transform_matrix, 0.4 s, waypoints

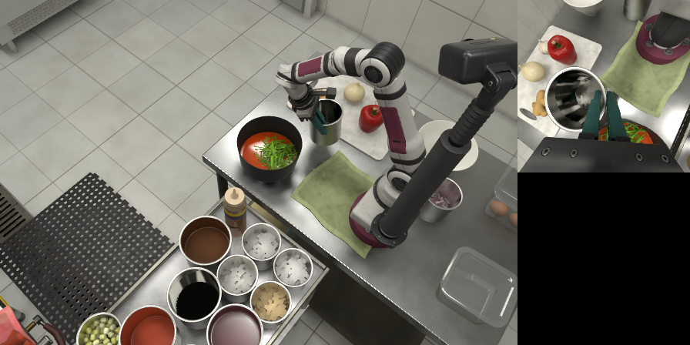R 276 -66 154, -40 -31 -86, -42 90 -13, 10. Camera -35 636 1156, 31 -40 -86, -76 -65 3
matrix: -0.817 -0.419 -0.397 0.276 -0.308 0.898 -0.314 -0.066 0.488 -0.135 -0.862 0.154; gripper: 0.010

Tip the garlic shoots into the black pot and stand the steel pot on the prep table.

matrix: -0.821 -0.415 -0.393 0.276 -0.306 0.899 -0.313 -0.064 0.483 -0.137 -0.865 0.096; gripper: 0.000
